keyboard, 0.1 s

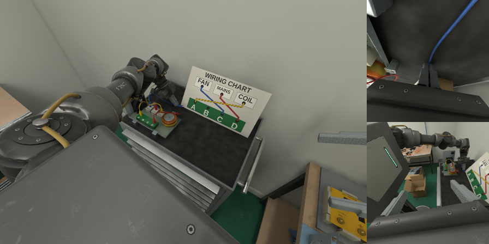R 253 246 102, -84 42 34, 37 -3 93, 110. L -44 638 662, 51 83 -24, 42 1 91, 1. Base. Head 39 51. Camera 654, 0 78 63, 100 0 0

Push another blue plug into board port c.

L> x1
